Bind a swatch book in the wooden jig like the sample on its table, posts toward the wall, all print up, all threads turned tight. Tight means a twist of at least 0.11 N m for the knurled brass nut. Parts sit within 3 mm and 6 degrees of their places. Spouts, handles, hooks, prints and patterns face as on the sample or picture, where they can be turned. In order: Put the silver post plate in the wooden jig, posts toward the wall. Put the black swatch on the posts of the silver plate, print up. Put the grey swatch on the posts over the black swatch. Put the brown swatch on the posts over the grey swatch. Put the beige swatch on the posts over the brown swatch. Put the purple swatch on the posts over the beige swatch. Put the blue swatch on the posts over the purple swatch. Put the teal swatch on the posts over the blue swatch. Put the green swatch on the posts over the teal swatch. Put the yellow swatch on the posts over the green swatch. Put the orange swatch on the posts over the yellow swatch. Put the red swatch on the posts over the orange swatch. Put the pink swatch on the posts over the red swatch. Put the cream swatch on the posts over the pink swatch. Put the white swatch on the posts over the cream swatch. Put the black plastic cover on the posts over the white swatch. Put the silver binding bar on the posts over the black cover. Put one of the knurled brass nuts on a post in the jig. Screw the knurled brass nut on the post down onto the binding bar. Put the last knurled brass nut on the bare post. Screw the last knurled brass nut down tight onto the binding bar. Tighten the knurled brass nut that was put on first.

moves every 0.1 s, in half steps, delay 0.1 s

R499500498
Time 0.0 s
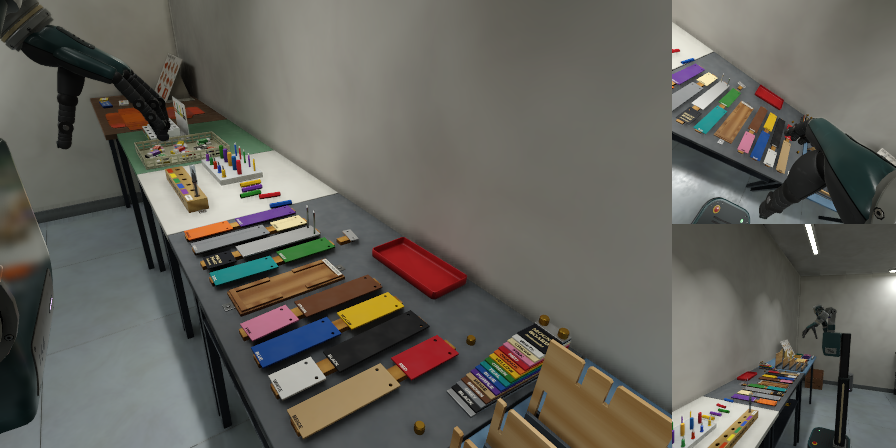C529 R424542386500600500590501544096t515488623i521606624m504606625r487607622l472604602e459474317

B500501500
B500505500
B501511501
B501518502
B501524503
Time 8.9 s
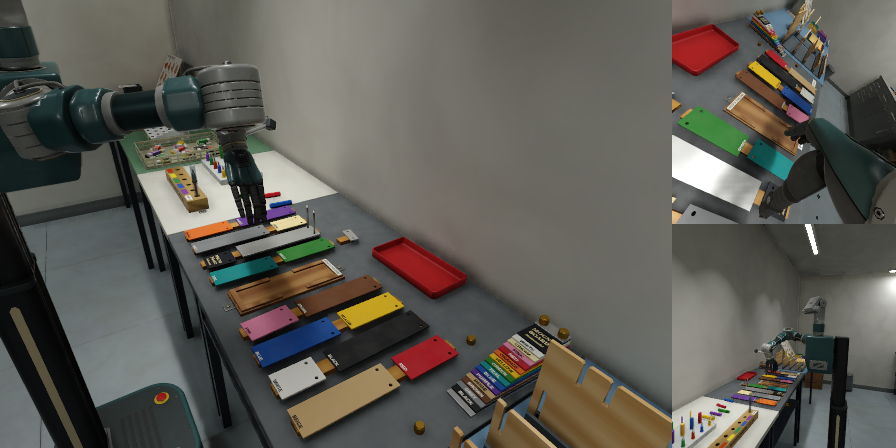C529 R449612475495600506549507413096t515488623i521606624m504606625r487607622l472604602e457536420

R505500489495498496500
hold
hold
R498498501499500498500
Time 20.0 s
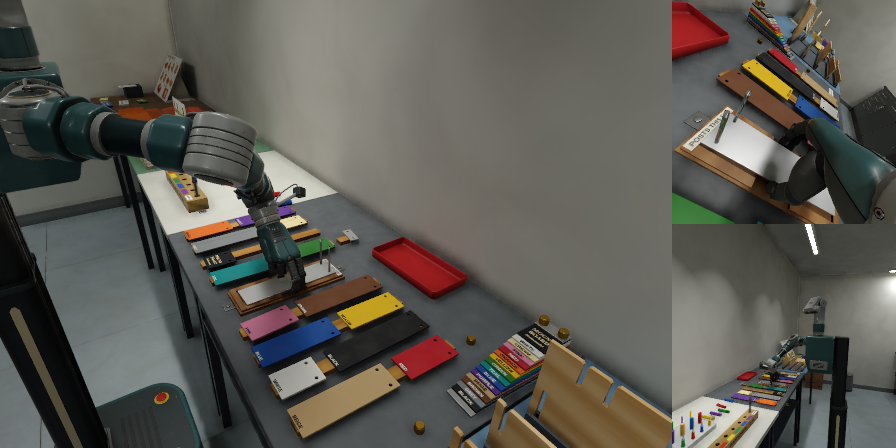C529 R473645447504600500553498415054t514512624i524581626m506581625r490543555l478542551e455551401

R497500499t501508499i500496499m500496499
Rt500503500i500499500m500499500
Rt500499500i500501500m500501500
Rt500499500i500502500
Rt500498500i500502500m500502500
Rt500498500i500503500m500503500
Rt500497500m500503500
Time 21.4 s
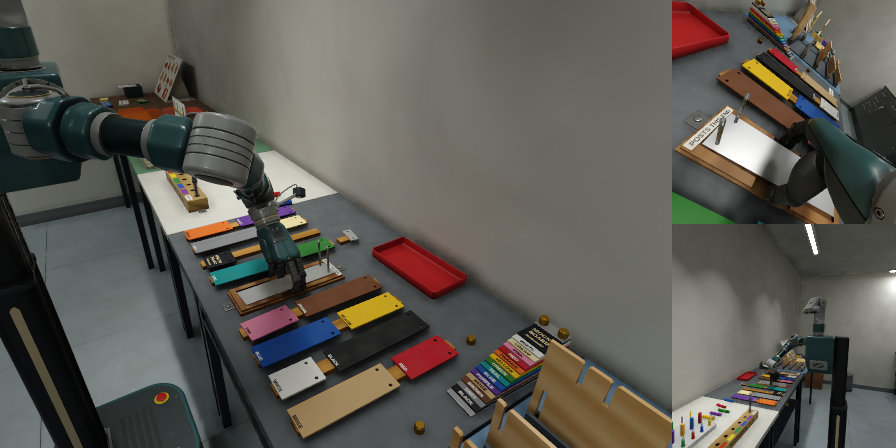C529 R473645447504600500552498415063t514507624i524585625m506586625r490543555l478542551e455551401

R494498506r500500501
R494498506t500501500r500499502l500499501
Rr500498506l501498505
R496498505
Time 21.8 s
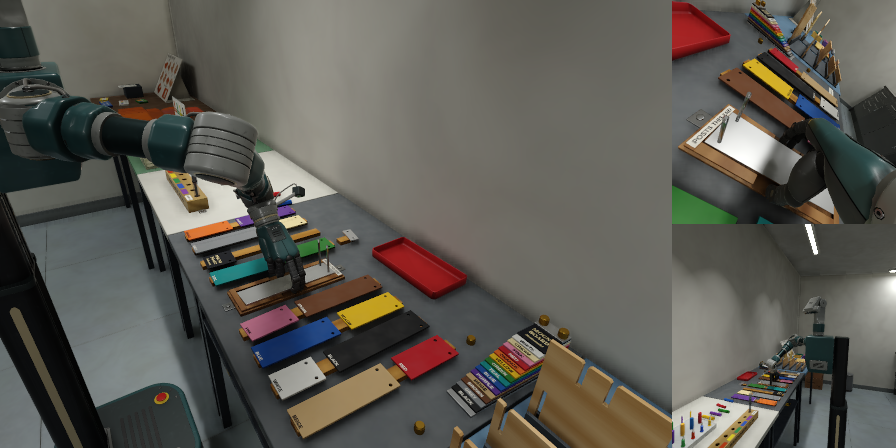C529 R472645448504600500552498415063t514507624i524585625m506586625r490542557l478542551e455551402

R495498503r500499504
R495498503r500500502l500500502
hold
hold
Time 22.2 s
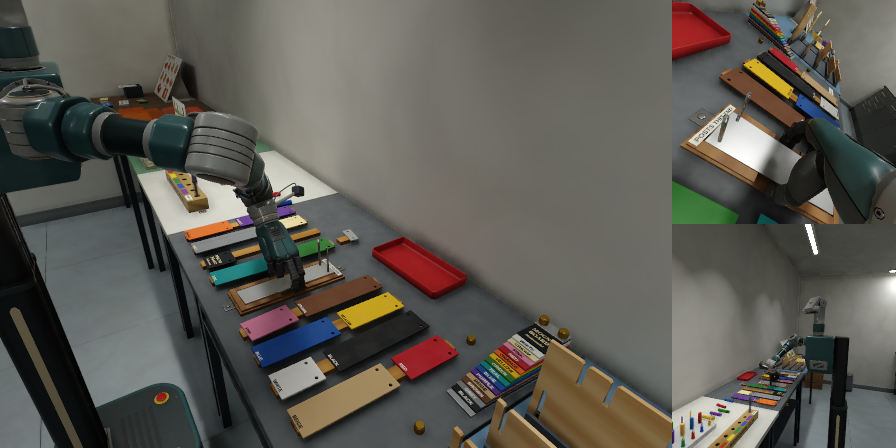C529 R472645448504600500552498415063t514508624i524585625m506586625r490541562l479540556e455551402

R501498497498502504500
R503498493496502508500r500500502l500500501
R504496495497502507500t501500500l500500502
Rr500500502
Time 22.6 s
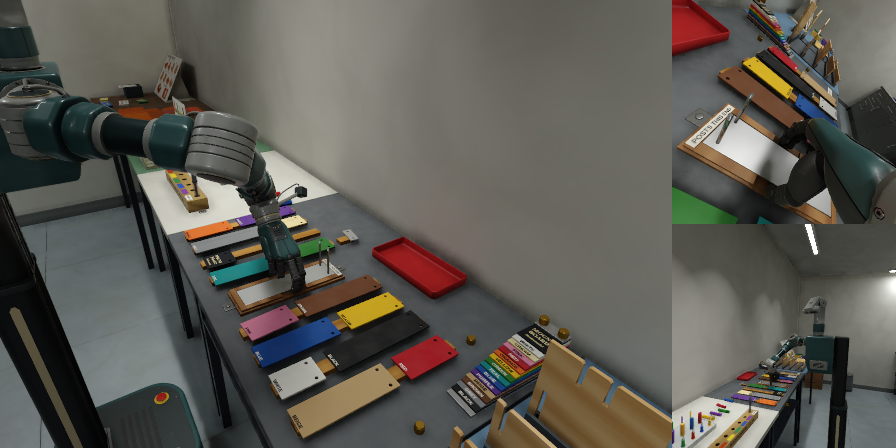C529 R472645448501600499552498414063t514508624i524585625m506586625r490541563l478540557e455551402

Rr500500502
R496500501l500499501
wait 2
Rl501500501
hold
R498496501
R499480498
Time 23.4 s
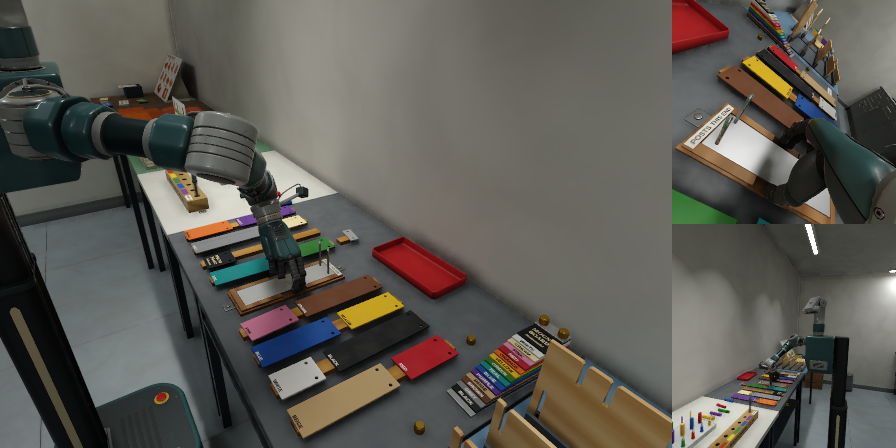C529 R472645447500600499552499414063t515508624i524585625m506586625r490541566l479539560e455551402

R504462492
R526456471
R550462448
R570476428
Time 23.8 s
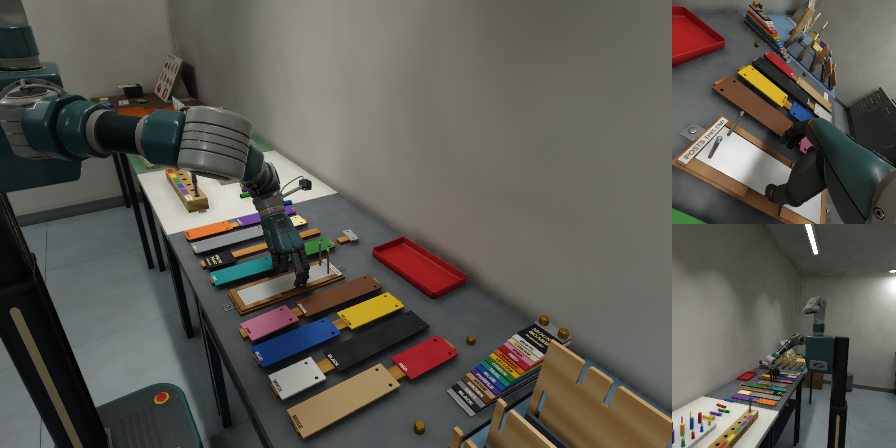C529 R476638444500600499552499414063t515508624i524585625m506586625r490541566l479539560e454548398

R578490422499498498500e475502437
R579498419e476508446
R579498419499498498500e479506454
R579498419
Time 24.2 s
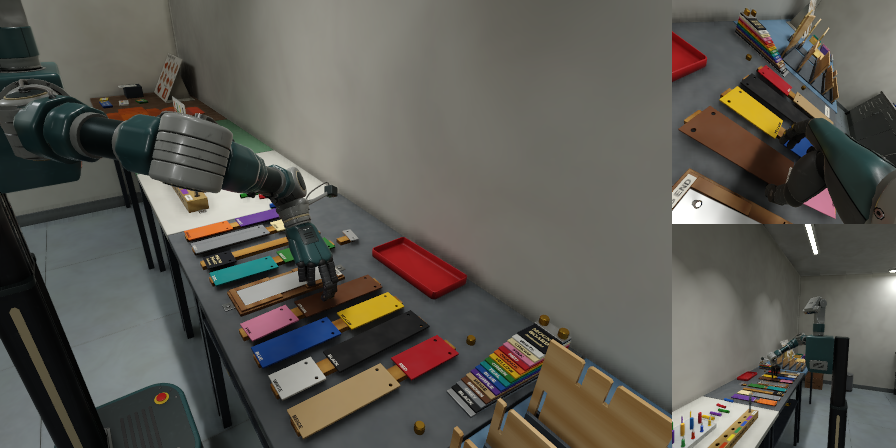C529 R492636428500600498552499415063t515508624i524585625m506586625r490541566l479539560e449547386

R577498420499498498500
R575498422
R575500424499498498500
R568502429
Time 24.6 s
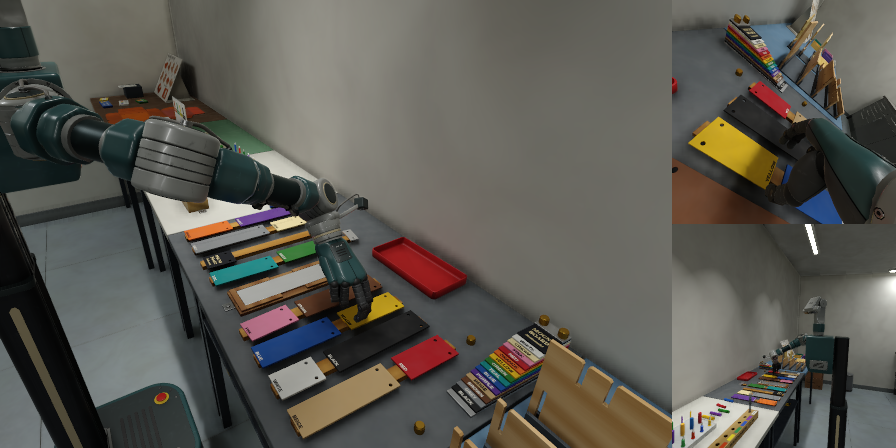C529 R506636414500600498553499415063t515508624i524585625m506586625r490541566l479539560e446548380

R559504437
R542506458
R523508477
R507506493
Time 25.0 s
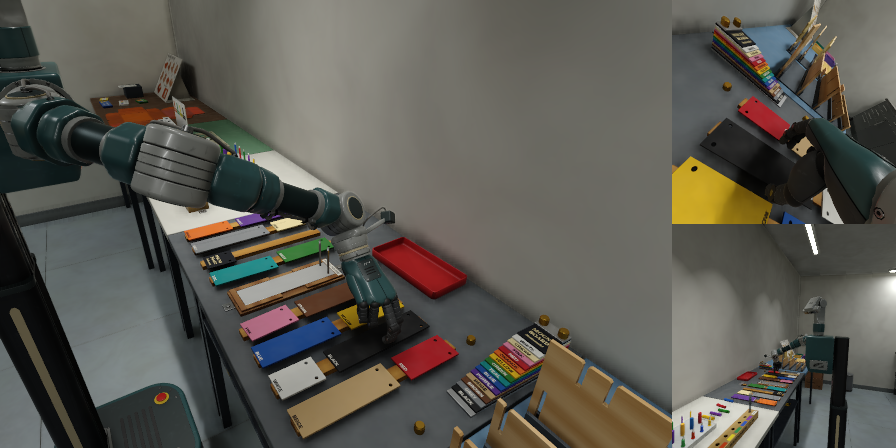C529 R520638400500600498554499416063t515508624i524585625m506586625r490541566l479539560e446549379

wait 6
R497498502
hold
hold
hold
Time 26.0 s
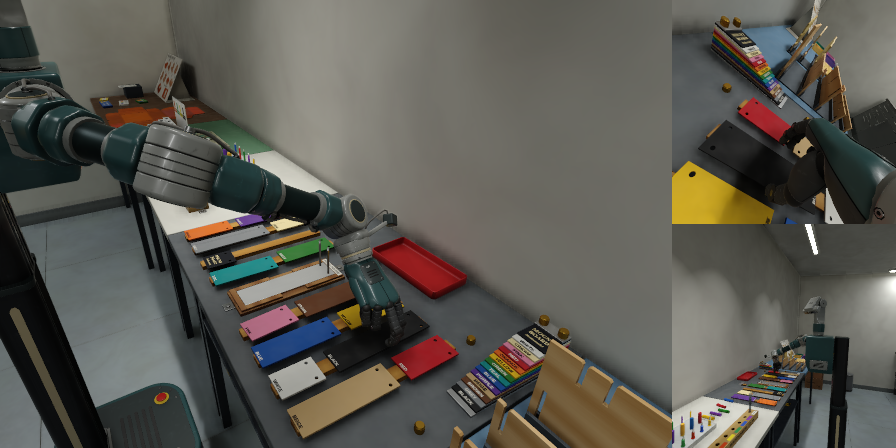C529 R521639400500600498553498416063t515508624i524585625m506586625r490541566l479539560e446550380

R495512503
R496526505
R496532505
R498524504
R498514501
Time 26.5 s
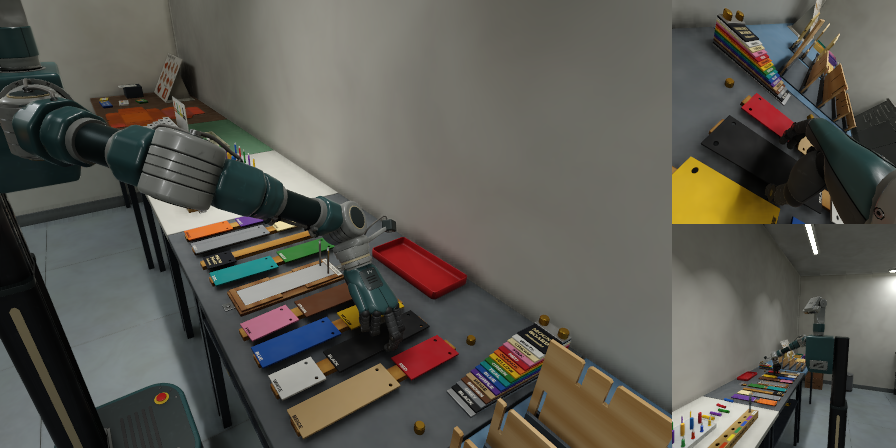C529 R520642400500600498554498416063t515508624i524585625m506586625r490541566l479539560e447551382

R497502499
hold
Rt500503500i500497500m500497500
Rt500505500i500495500m500495500
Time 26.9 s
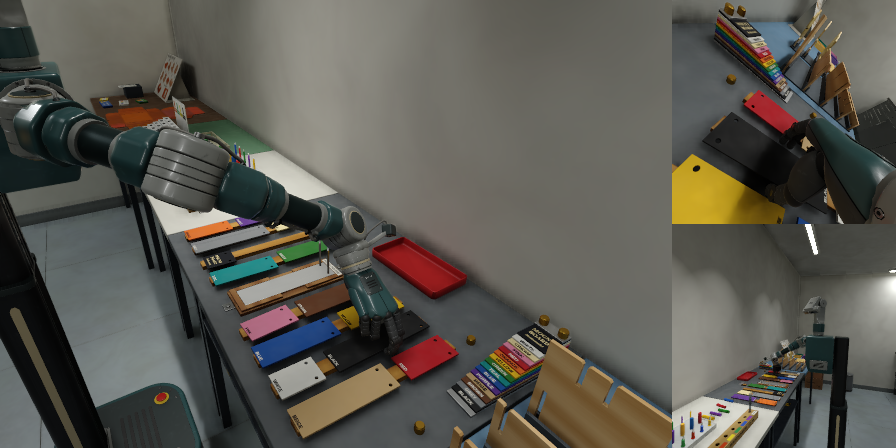C529 R520645401500600498553498416063t515508624i524585625m506586625r490541566l479539560e447552383

Rt500505500i500495500m500495500
Rt500501500i500499500m500499500
Rt500502500r500500499l500500499
Rt500503500i500499500m500499500r500500498l500500498
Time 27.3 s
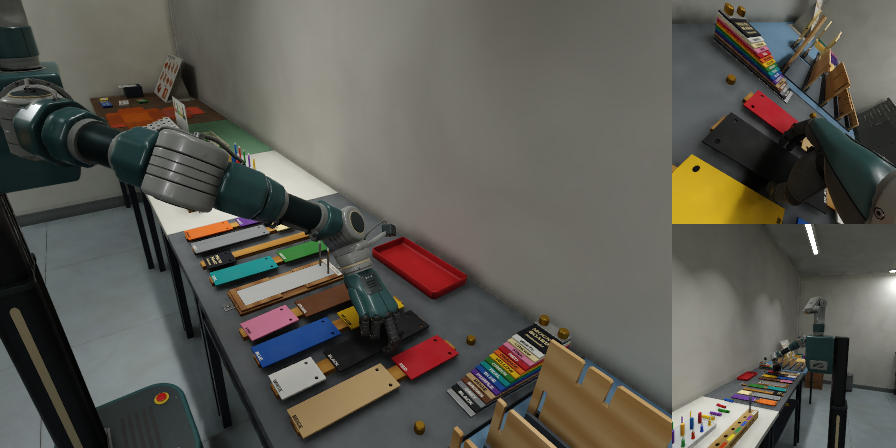C529 R520645401500600498553498416056t515511624i524582625m506582625r490541565l479539559e447552383

Rm500499500
Rt500502500
Rl500500499
hold
Rt500501500i500499500
Rt500499500i500501500m500501500l500500501
Rt500498500i500502500m500502500
Rt500498500i500503500m500503500
Rt500497500
Rt500498500i500502500r500500501
Rm500501500l500500501
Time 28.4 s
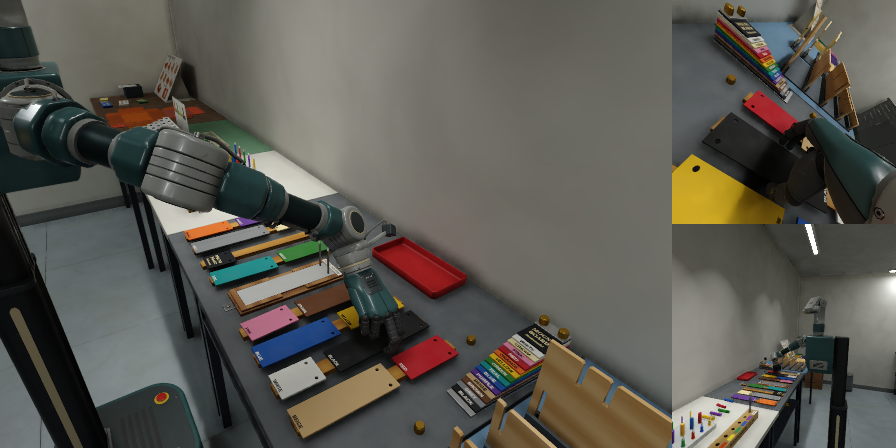C529 R520645401500600498553498416061t515509624i524585625m506585625r490541564l479539558e447552383

Rr500500502
R498502501
R498504501
hold
hold
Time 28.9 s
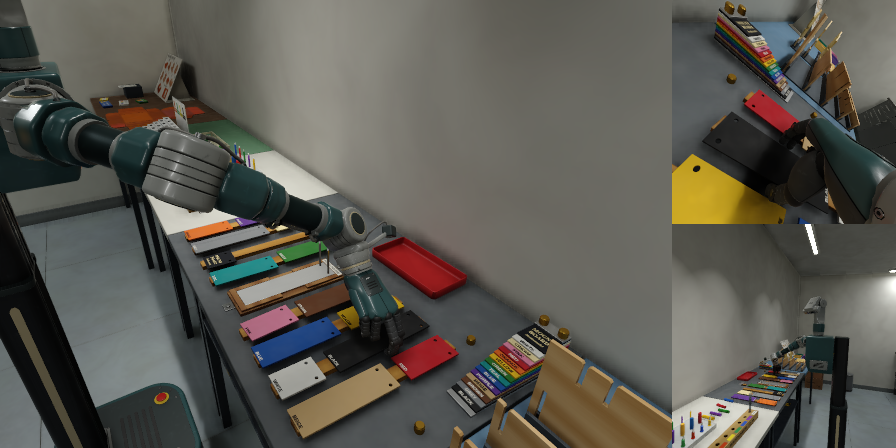C529 R521646401500600498553498415062t515508624i524585625m506585625r490541566l478539559e448553383

R496498501t500503500i499497500m500497500
Rt500505500i499495500m500495500
Rt500505500m500495500
Rt500501500i500499500m500499500
Rt500502500r500500499l501500499
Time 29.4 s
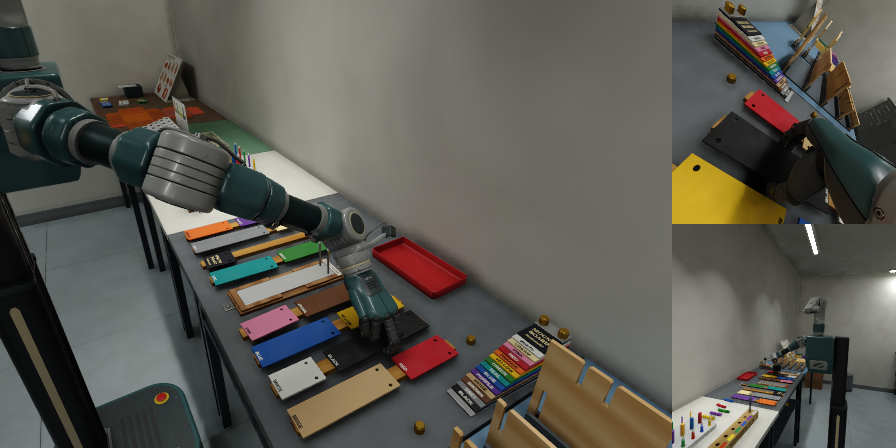C529 R520646401500600498553498416056t515511624i523582626m506582625r490541566l478539559e448553383

Rr500500498
Rt500503500m500499500
Ri500499500l500500499
Rt500502500
R498494501r500500499
R498480501
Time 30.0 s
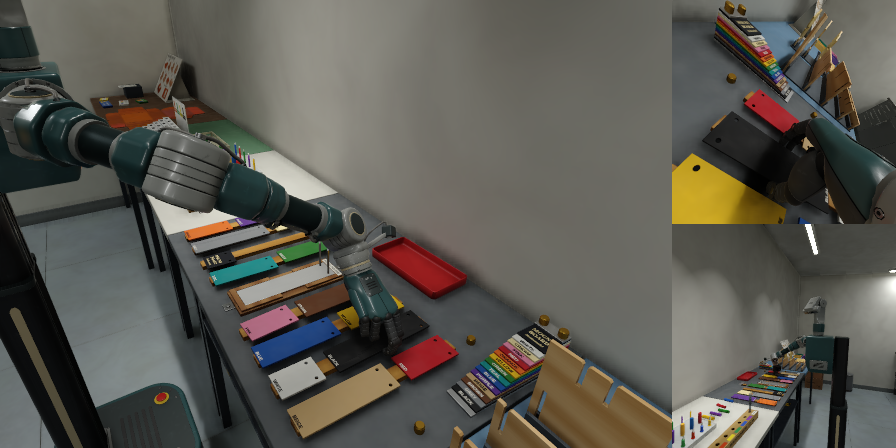C529 R520646401500600498553498416056t515511624i524582626m506582625r490541564l479539558e448553383

R496460501e496480491
R492432503
R484412505
R462412518
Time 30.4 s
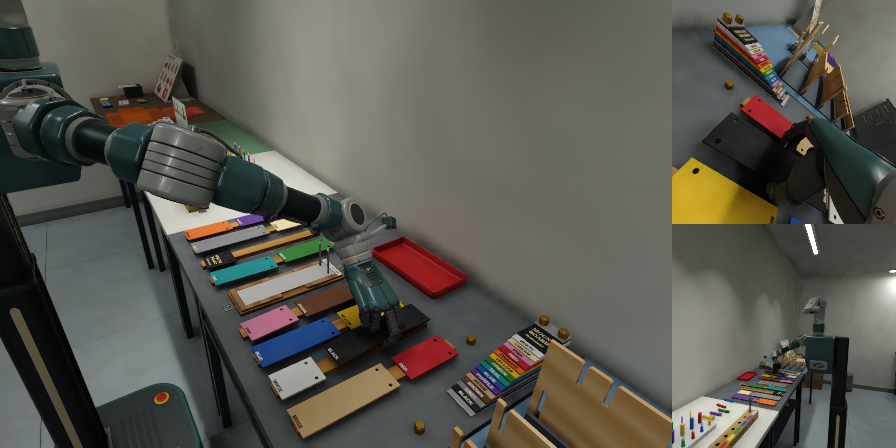C529 R520639401501600498553498416056t515511624i524582626m506582625r490541564l479539558e446549380

R437426532
R417450545500502500500
R404472551
R398490556
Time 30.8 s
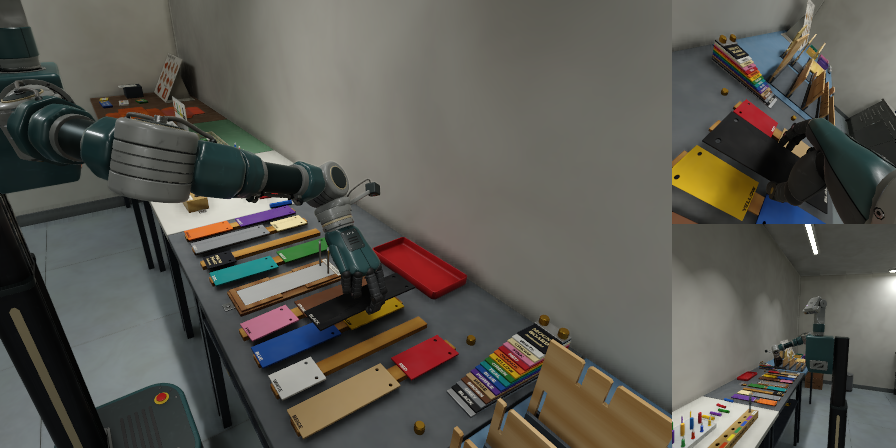C529 R512624405501600498553498416056t515511624i524582626m506582625r490541564l479539558e441545373

R398498560
R400500566499502503500e510494515
R404502573
R410500581
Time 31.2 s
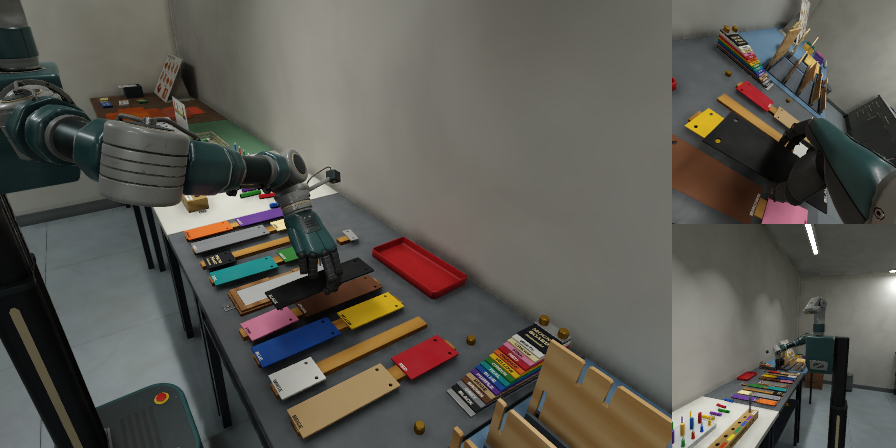C529 R490622418501600498553498415056t515511624i524582626m506582625r490541564l479539558e440545372

R416502587
R427502589501500502500
R438504587
R454508569
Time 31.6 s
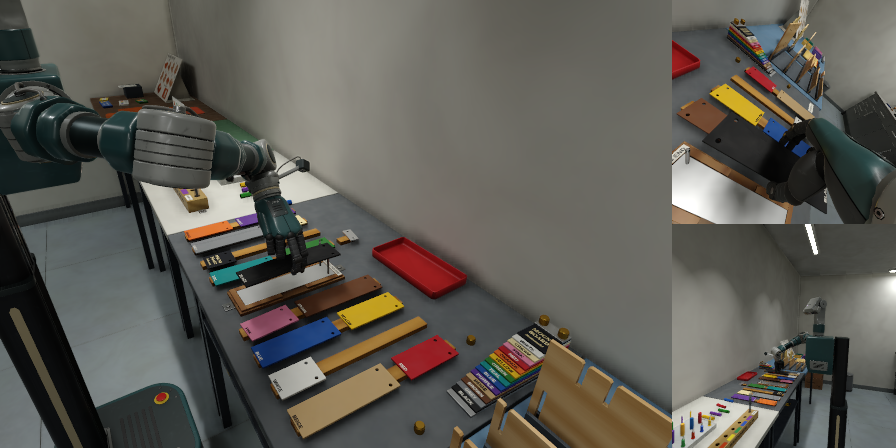C529 R474622434501600498552498415056t515511624i524582626m506582625r491541564l479539558e447544382

R469514544
R484512520
hold
hold
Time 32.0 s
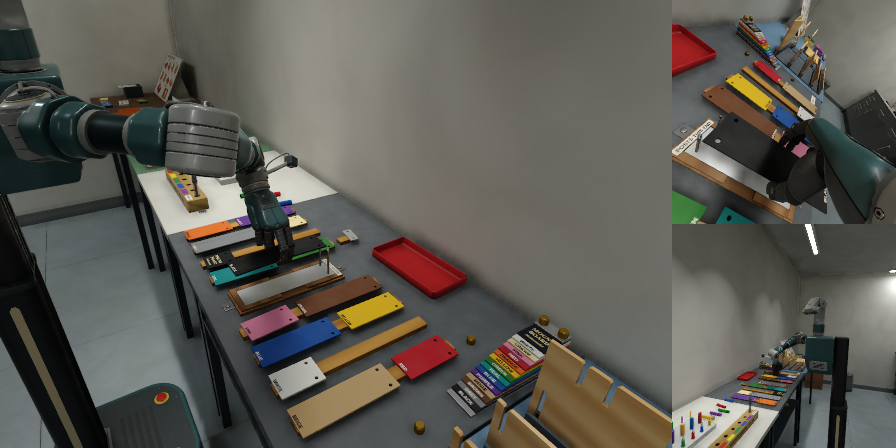C529 R467624444501600498552498415056t515511624i524582626m506582625r491541564l479539558e452545392

hold
hold
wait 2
R508500509
R521502517500502500500
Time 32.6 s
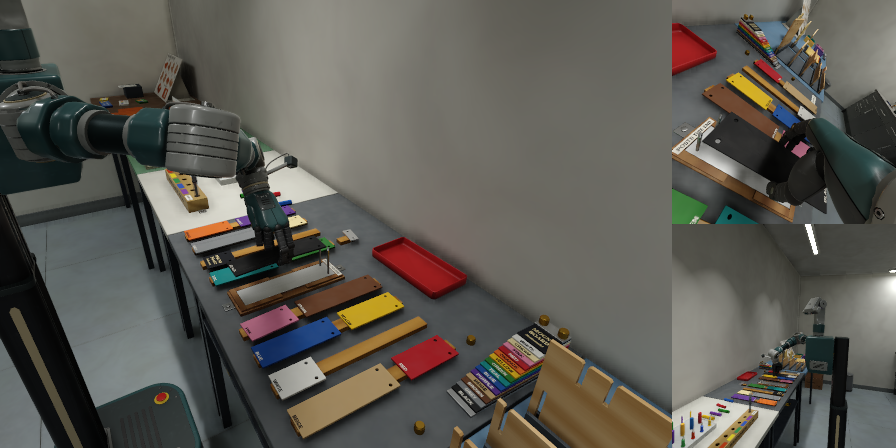C529 R467624444500600498552498415056t515511624i524582626m506582625r491541564l479539558e452545392

R523504521
R517504515
R507504507
R501506502
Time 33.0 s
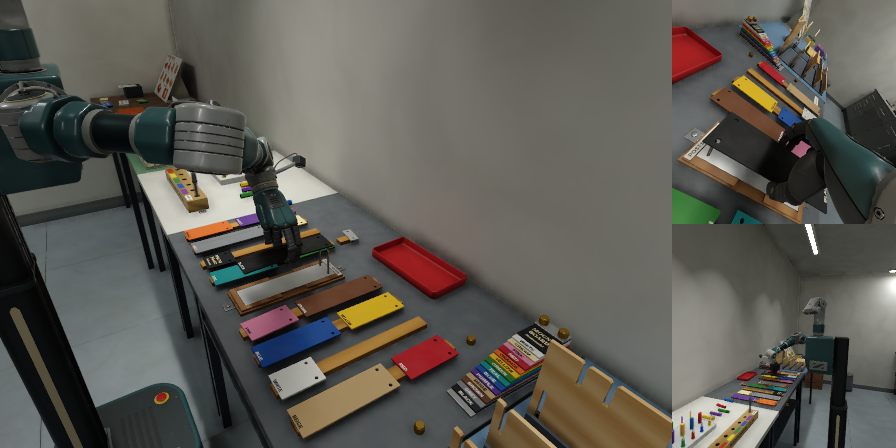C529 R472625448500600498551498414056t515511624i524582626m506582625r491541564l479539558e453545395

R498508501
R498510501
R497508502
R497506502
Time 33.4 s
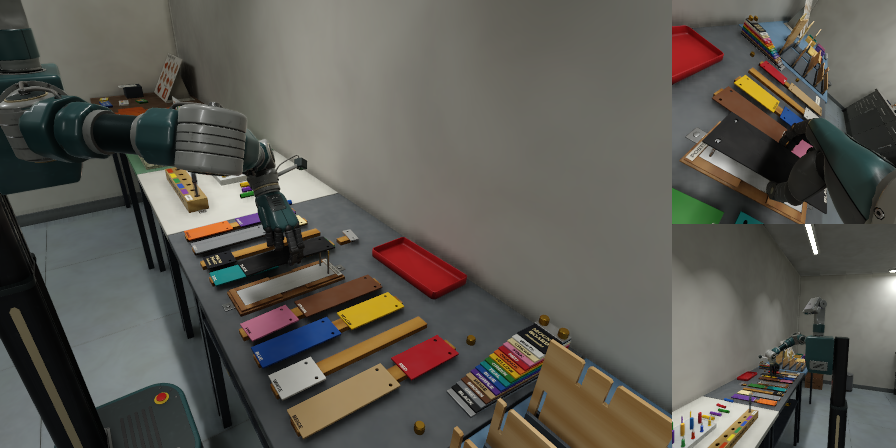C529 R472627448500600498551498414056t515511624i524582626m506582625r491541564l479539558e453546396

R496504501
R497506499
R497516499
R497526499e504506507
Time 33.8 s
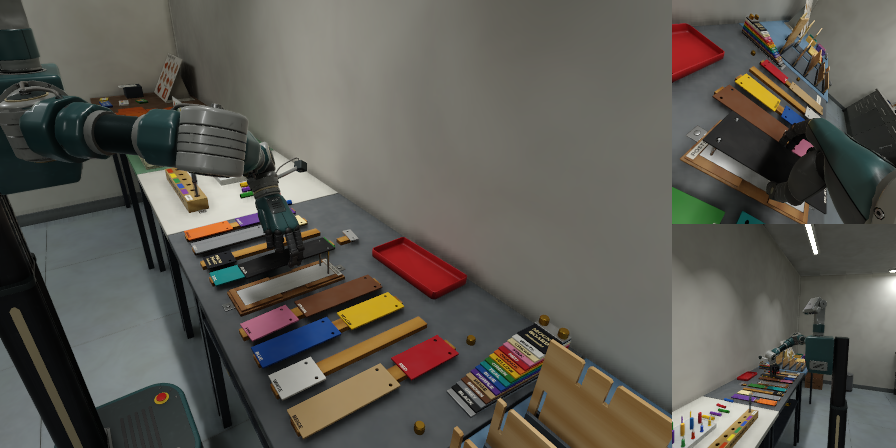C529 R472628448500600498552498414056t515511624i524582626m506582625r491541564l479539558e454547396

R497538499
R498544501
R496550501
R498544501
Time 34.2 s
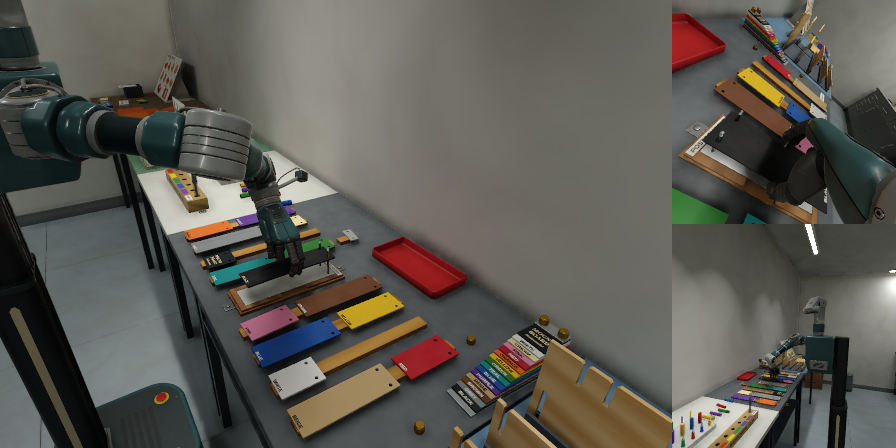C529 R472634448500600498551498414056t515511624i524582626m506582625r491541564l479539558e454549399

R497536499
R497526499
R497514502t500501500m500499500
Rt500499500i500501500m500501500
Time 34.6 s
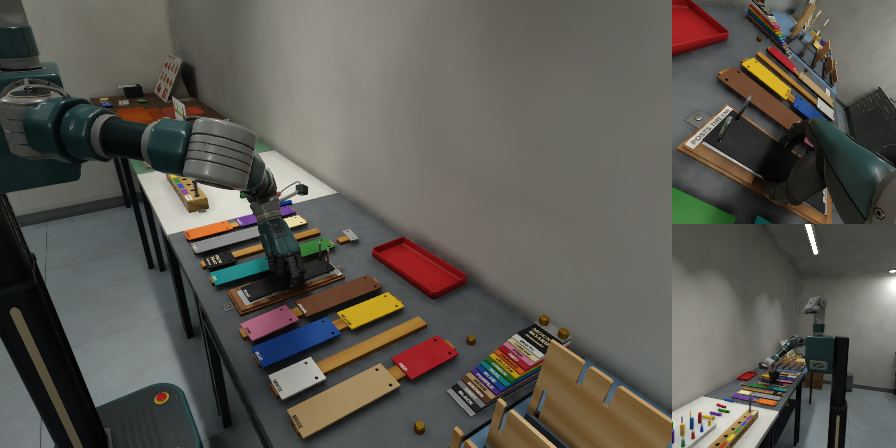C529 R472644448500600498551498414056t515511624i524582626m506582625r491541564l479539558e455553401

R498500501t500498500i500502500m500502500
Rt500498500i500503500m500503500
Rt500498500
Rr500500501l500500501
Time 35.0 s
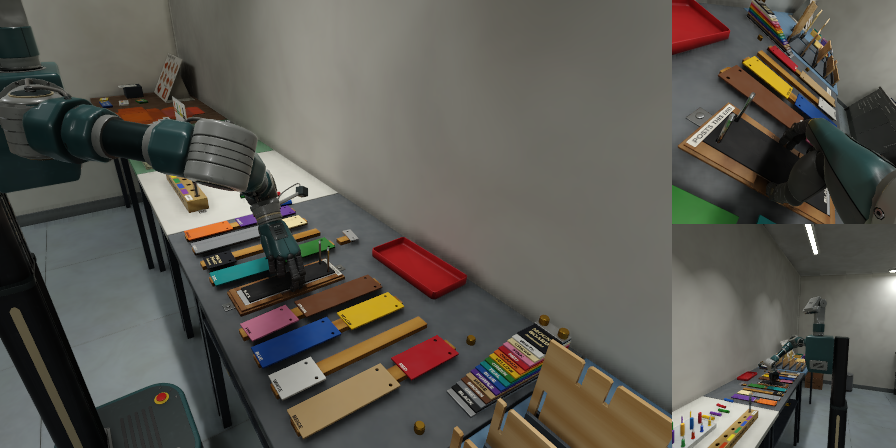C529 R472645448500600498551498414059t515510624i524584626m506584625r491541564l479539558e455554401

Rr500500502
Rl500500502
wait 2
R496480501
R490462507
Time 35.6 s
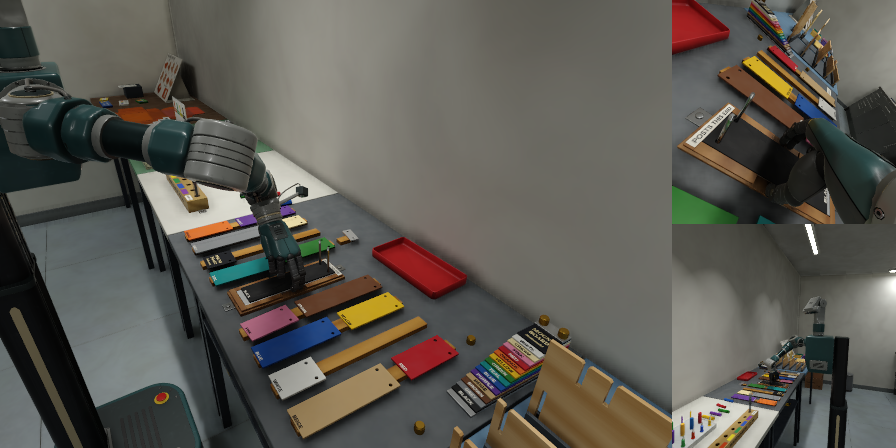C529 R472645448500600498551498414062t515508624i524585626m506585626r491541565l479539560e455554401

R470456532
R448462559
R429478578e516498571
R424492584e514508587
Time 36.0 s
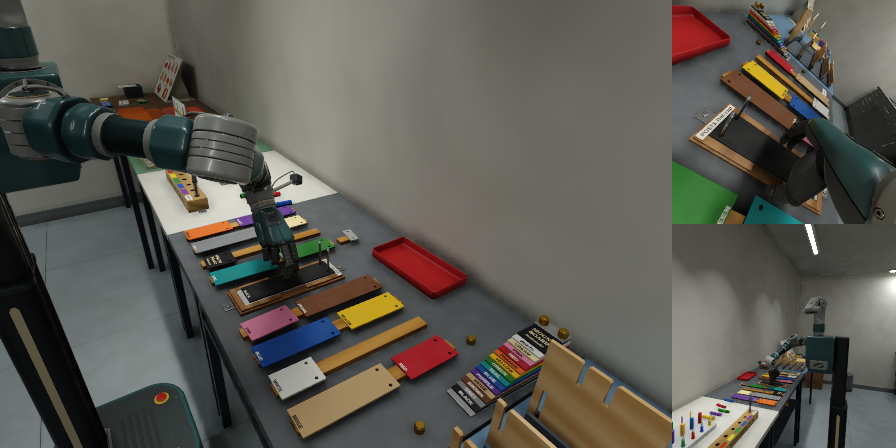C529 R467637453500600498552498414062t515508624i524585626m506585626r491541566l479539560e456551404

R419500585
R419500585e505512598
R421500583e498500606
R422500585e491488616
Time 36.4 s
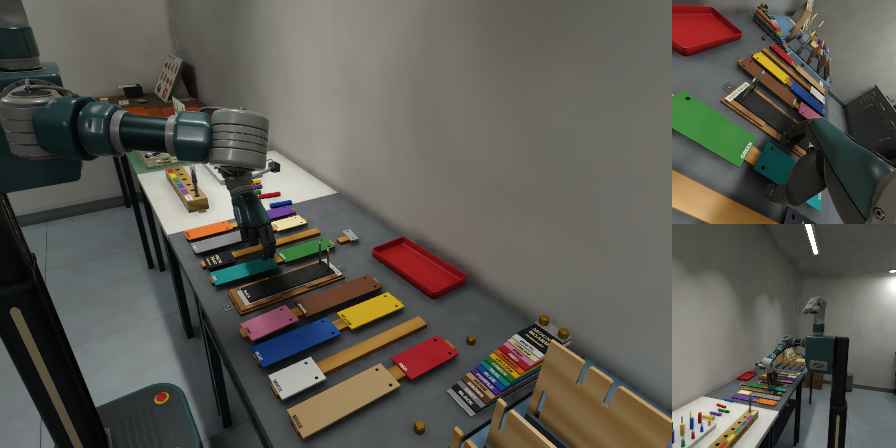C529 R452636470501600498552498414062t515508624i524585626m506585626r491541566l479539560e458554423

R424500584e485488611
R426500580e477498604
R430502572501500502500e472498595
R438506565e471494584
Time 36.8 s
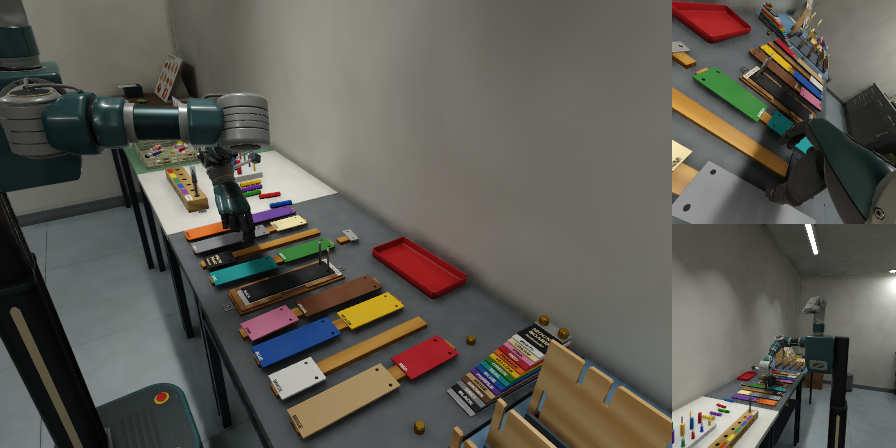C529 R437636487501600498552498414062t515508624i524585626m506585626r491541566l479539560e455552446

R456510546
R474512527
R489506509
hold
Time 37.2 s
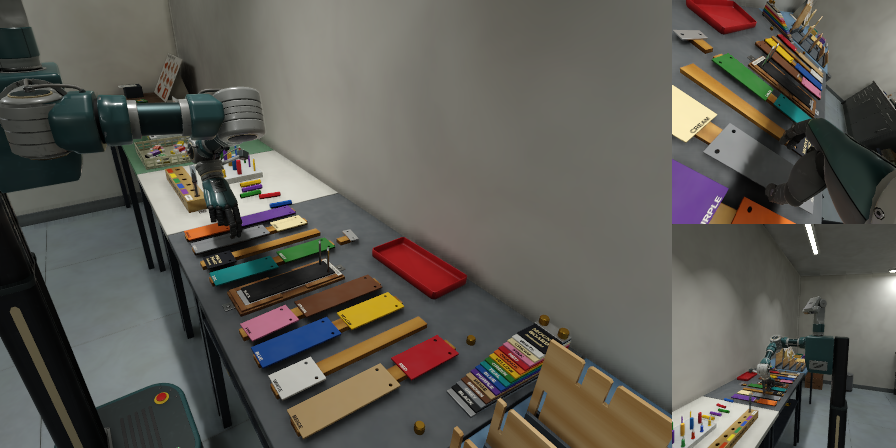C529 R427638497500600498552498414062t515508624i524585626m506585626r491541566l479539560e450552459

hold
hold
hold
R497516499
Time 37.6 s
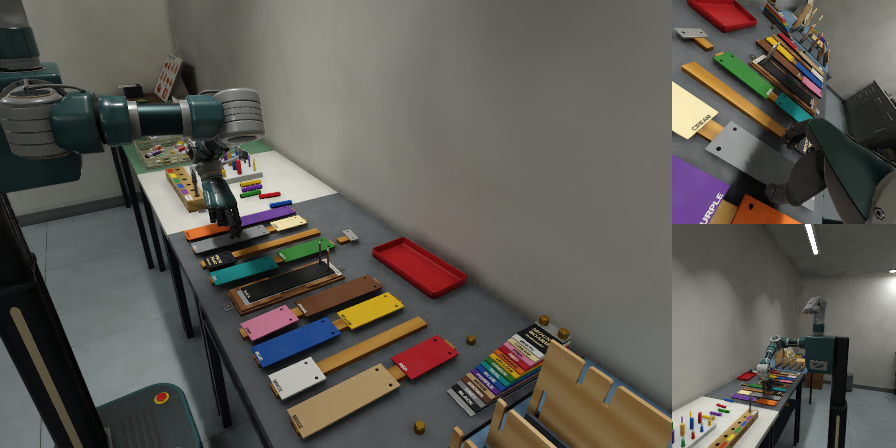C529 R427639497500600498552498414062t515508624i524585626m506585626r491541566l479539560e450553460

R497530499
R497536499
R497528499
R497516499
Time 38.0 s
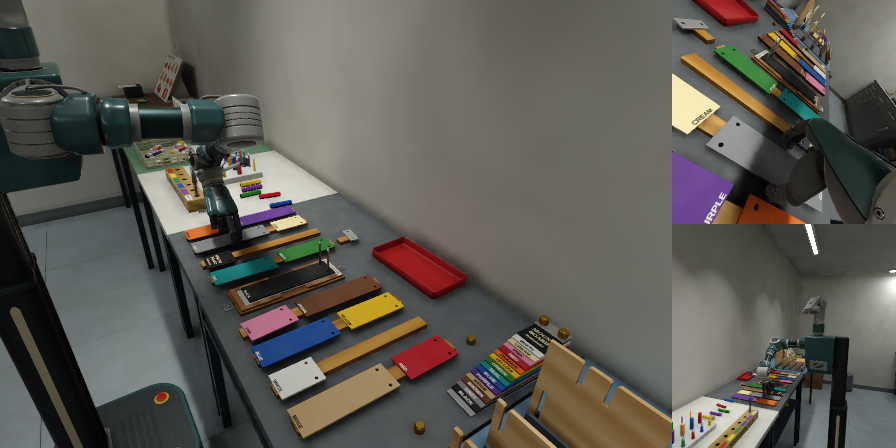C529 R427644497500600498552498414062t515508624i524585626m506585626r491541566l479539560e449556460

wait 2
Rt500503500i500498500m500497500
Rt500505500i500495500m500495500
Rm500495500
Rt500499500i500499500m500499500
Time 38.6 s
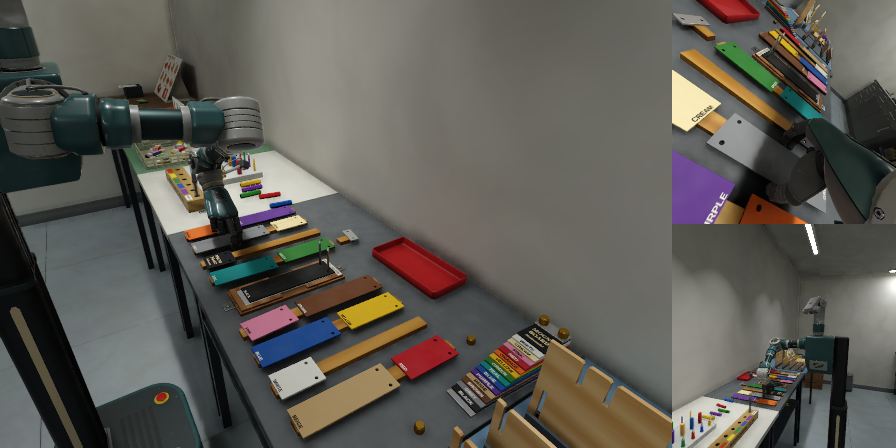C529 R427645497500600498552498414060t515510624i524584626m506584626r491541566l479539560e449557460

Rt500502500i500501500l500500499
Rr500500499
Rt500503500i500499500m500499500l500500498
Rr500500498
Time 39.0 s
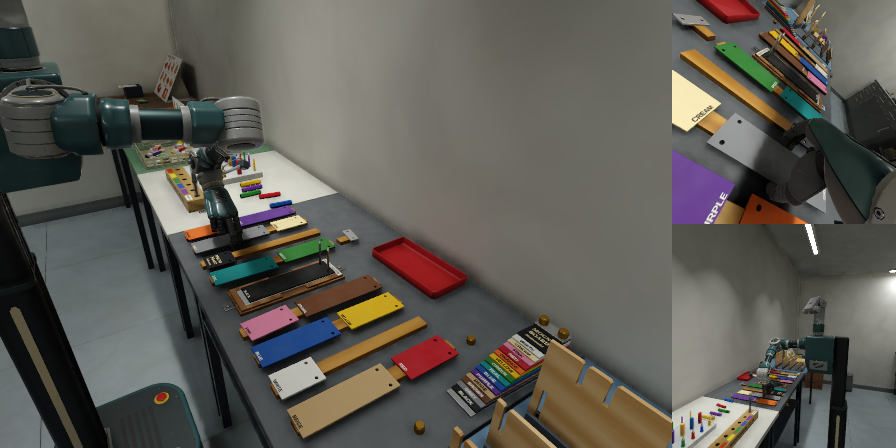C529 R427645497500600498552498414057t515511625i524583626m506582626r491540565l479539559e449557461

hold
R497498499
R497484499
R498464501
R501438497
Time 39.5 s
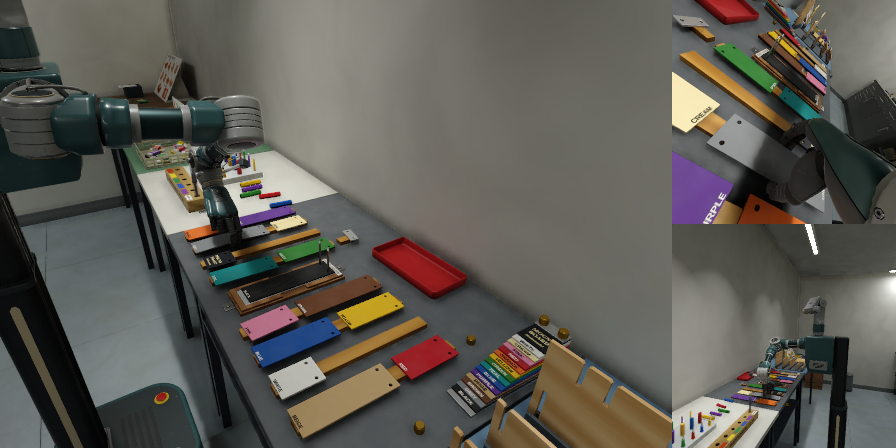C529 R427643497500600498552499414056t515511625i524582626m506582626r491540563l478539558e449556460

R507422488
R522422468
R539434450e518418447
R553452431e519424430
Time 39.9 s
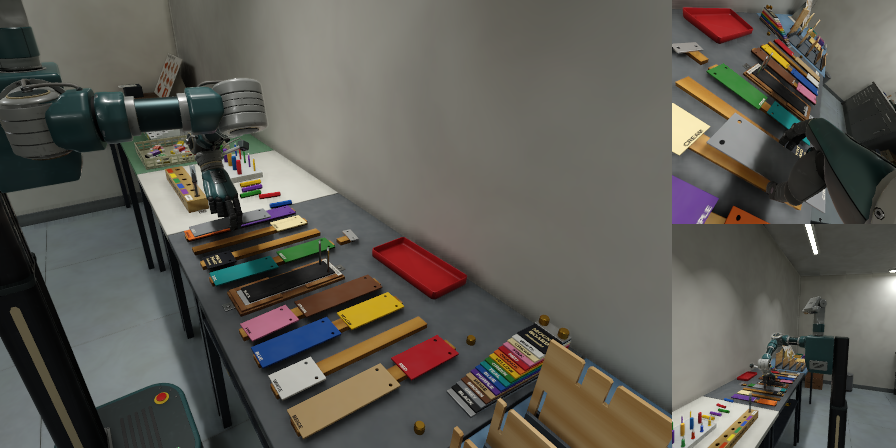C529 R430629493500600498552499414056t515511625i524582626m506582626r491540563l478539558e452547455

R559466425
R561482419
R565488416
R565492416499498498500
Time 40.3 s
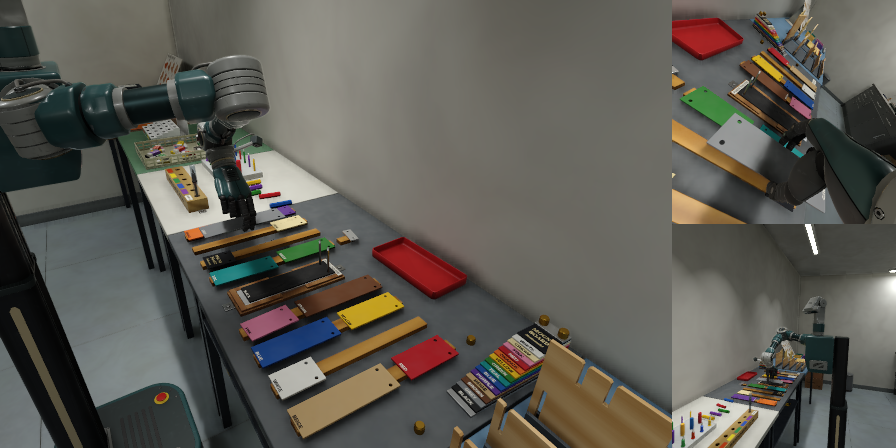C529 R443623477500600499552499414056t515511625i524582626m506582626r491540563l478539558e456536438

R565496416e502498394
R565498416
R564500415
R561498419
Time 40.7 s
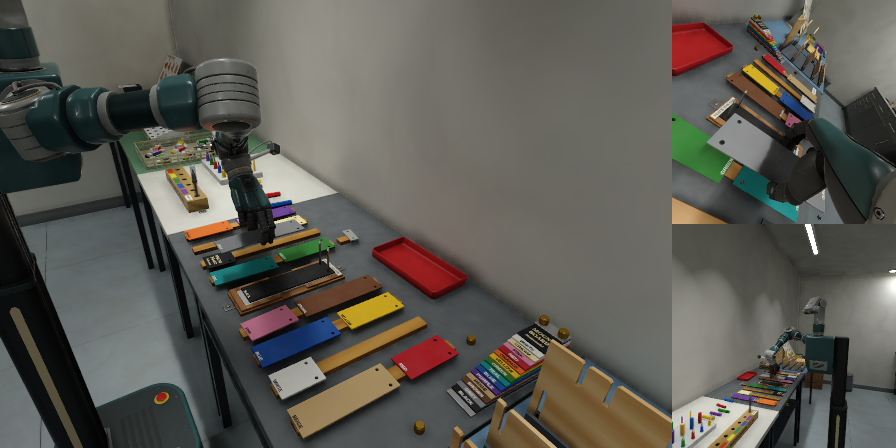C529 R457622460500600499552499415056t515511625i524582626m506582626r491540563l478539558e457534416

R555502428
R541506446
R526512463
R512508485
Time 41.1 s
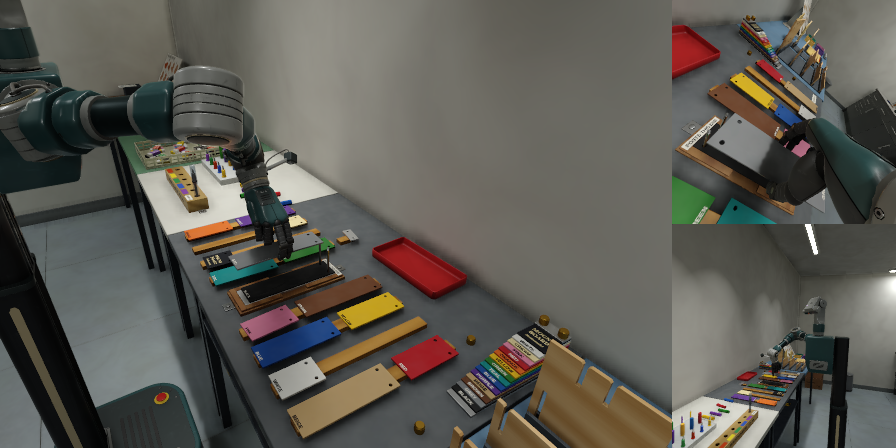C529 R467623446500600499552499415056t515511625i524582626m506582626r491540563l478539558e453535399

R502504496
hold
hold
R497500499
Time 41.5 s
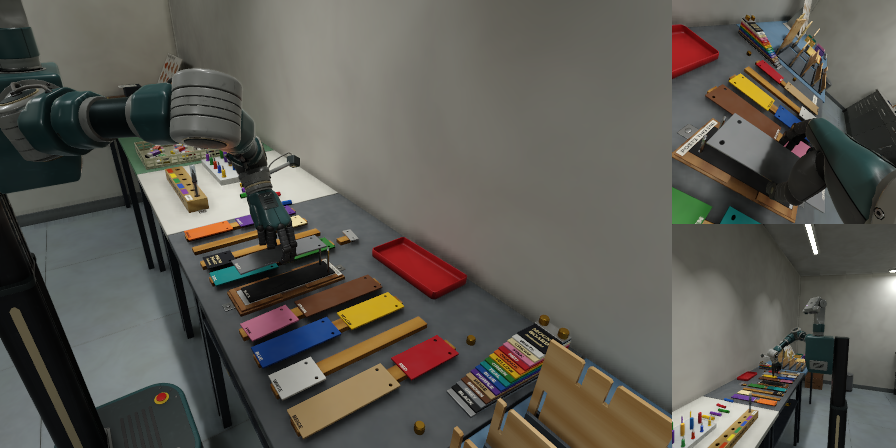C529 R468624445500600498552499415056t515511625i524582626m506582626r491540563l478539558e453535397

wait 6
R508500509
R520502516
R524504518
R516506513
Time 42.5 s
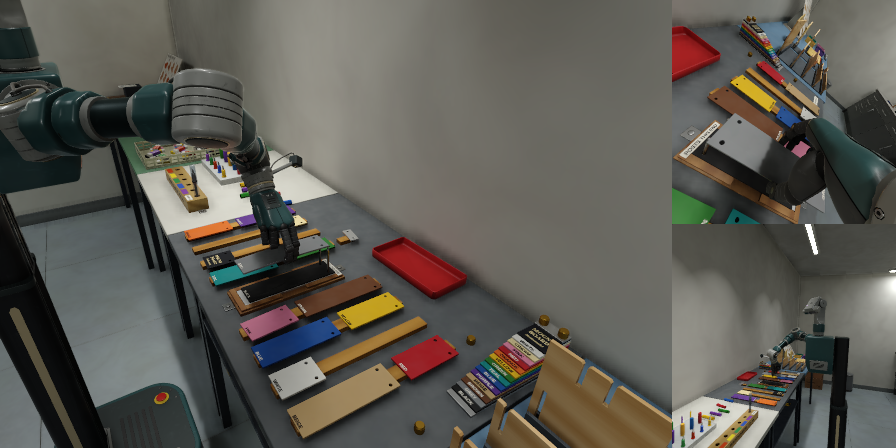C529 R471625446500600498552498415056t515511625i524582626m506582626r491540563l478539558e453535399

R507506507
R499506503
R498506501e501516494
R498508501e501522494
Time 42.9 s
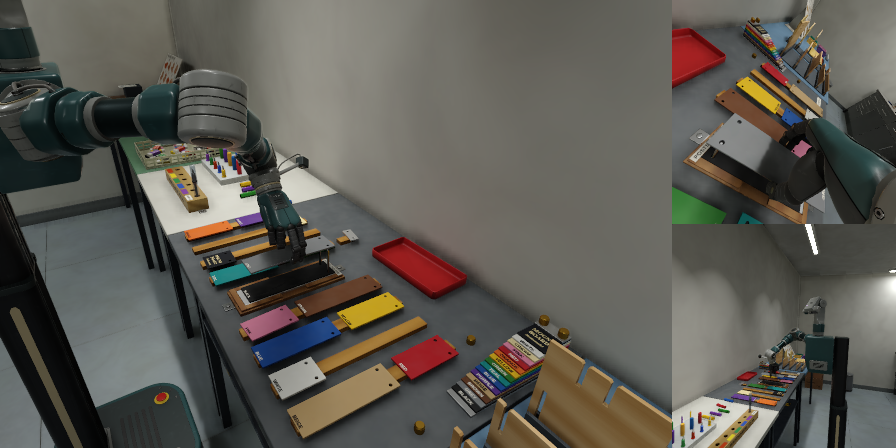C529 R473626448500600498552499415056t515511625i524582626m506582626r491540563l478539558e454536401

R499508498e500522493
R498508501e500518493
R496506501
R496506501
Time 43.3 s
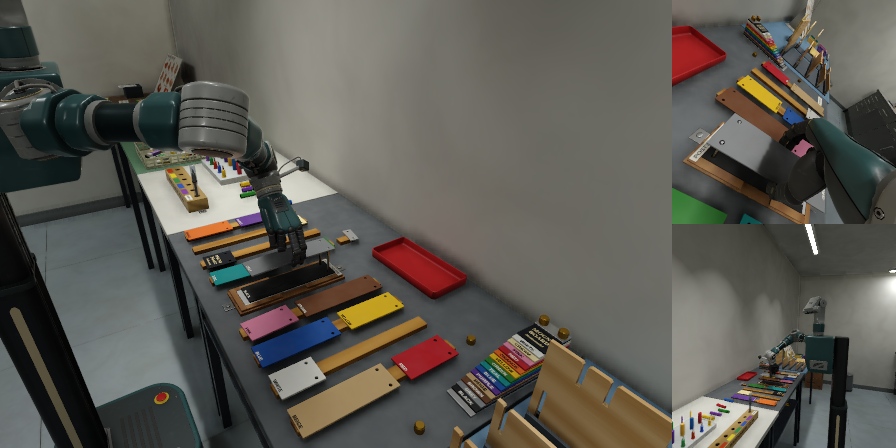C529 R473628448500600498552499415056t515511625i524582626m506582626r491540563l478539558e454540400

R497514499
R497524499
R497534499
R497540502
